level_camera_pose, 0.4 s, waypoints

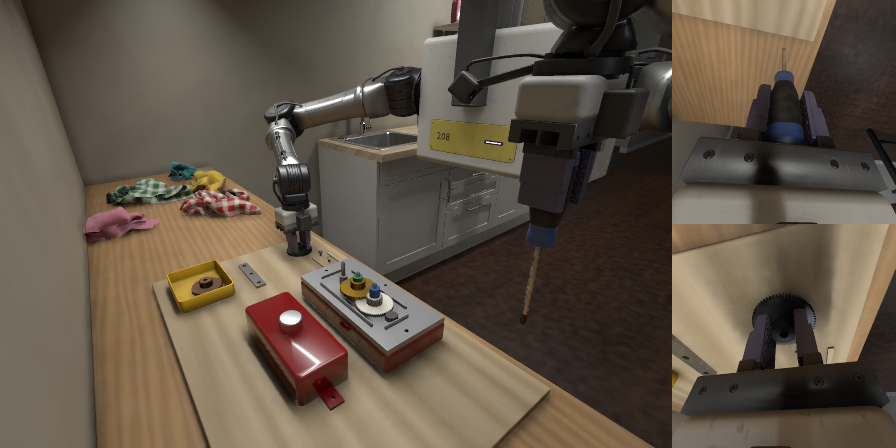R -108 394 786, 0 100 0, 82 0 57, 23. L 206 110 317, 0 100 0, 82 0 57, 29. Base. Camera 427, -1 40 92, 100 3 0
R473599447500600500582500557023 L551528329500600500582500557029 B500500500

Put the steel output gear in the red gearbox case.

R475589442500600500582500557000 L551527329500600500582500557000
